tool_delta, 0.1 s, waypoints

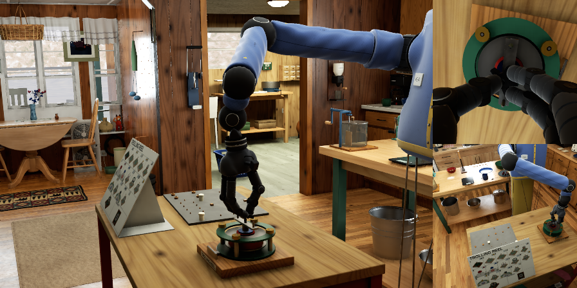R 69 408 1309, 11 99 5, -87 12 -48, 4, tips 0 -15 176, 15 12 177, -15 12 177. Base. Camera 1396, 0 17 99, 100 3 0

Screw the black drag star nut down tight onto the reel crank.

R501506500525501500496t500508497i500496499m500495499 B500500500
